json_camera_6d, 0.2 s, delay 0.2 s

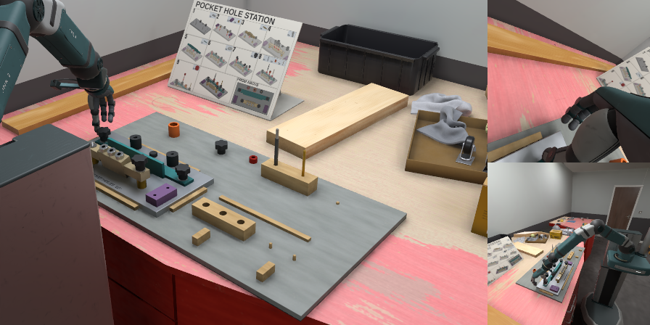R -375 -109 1588, -1 87 49, 12 -49 86, 44, tips 23 16 125, 24 75 125, 6 75 126. Base. Camera 779, 1 -87 -50
{"arm": {"position": [-0.375, -0.109, 1.588], "rotation": [-0.993, -0.070, 0.095, 0.117, -0.490, 0.864], "gripper": 0.044, "thumb": [0.023, 0.016, 0.125], "index": [0.024, 0.075, 0.125], "middle": [0.006, 0.075, 0.126]}, "base": [0.000, 0.000, 0.000]}

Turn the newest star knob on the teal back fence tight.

{"arm": {"position": [-0.349, -0.103, 1.580], "rotation": [-0.988, -0.086, 0.125, 0.151, -0.491, 0.858], "gripper": 0.037, "thumb": [0.012, 0.022, 0.123], "index": [0.024, 0.075, 0.125], "middle": [0.006, 0.075, 0.126]}, "base": [0.000, 0.000, 0.000]}
